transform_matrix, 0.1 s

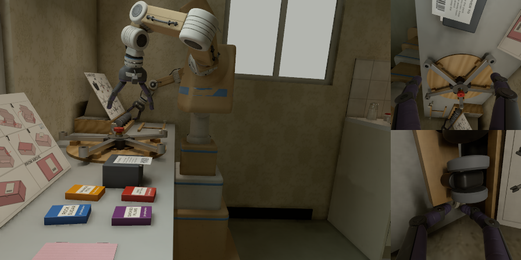R 464 -593 813, 54 0 -84, 83 -13 54, 16, tips 0 -17 146, 0 16 147. L 289 392 1019, 9 -30 -95, 96 28 0, 126, tips 0 75 146, 0 -74 147. Base. Camera 129 1337 1125, -8 -98 -19, -100 7 6
right matrix: 0.113 0.832 0.543 0.464 0.991 -0.133 -0.002 -0.593 0.071 0.538 -0.840 0.813; gripper: 0.016; thumb: 0.000 -0.017 0.146; index: 0.000 0.016 0.147
left matrix: -0.264 0.960 0.087 0.289 0.913 0.278 -0.298 0.392 -0.311 0.001 -0.951 1.019; gripper: 0.126; thumb: 0.000 0.075 0.146; index: 0.000 -0.074 0.147
base: 0.000 0.000 0.000

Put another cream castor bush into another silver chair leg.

right matrix: 0.111 0.832 0.544 0.468 0.991 -0.132 -0.002 -0.592 0.070 0.539 -0.839 0.807; thumb: 0.000 -0.016 0.146
left matrix: -0.264 0.961 0.088 0.289 0.913 0.278 -0.299 0.392 -0.311 0.001 -0.950 1.019
